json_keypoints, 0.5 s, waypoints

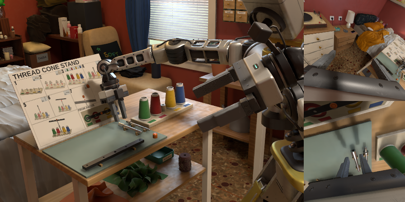R 535 -368 856, -23 21 -95, -69 -73 0, 30. L 298 381 1184, 88 -9 -46, -3 -99 12, 110. Base. Camera 371 958 1407, 2 -94 -34, -100 -1 -4
{"right": {"points": [562.5, -394.0, 969.7, 552.0, -350.1, 855.7, 517.4, -386.8, 855.9]}, "left": {"points": [192.5, 391.3, 1239.1, 296.4, 316.5, 1191.7, 300.6, 445.4, 1175.7]}, "base": [0.0, 0.0, 0.000]}

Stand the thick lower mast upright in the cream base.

{"right": {"points": [559.3, -390.8, 939.1, 549.1, -347.1, 825.0, 514.5, -383.8, 825.2]}, "left": {"points": [192.7, 391.4, 1239.1, 296.5, 316.6, 1191.6, 300.8, 445.5, 1175.6]}, "base": [0.0, 0.1, 0.000]}
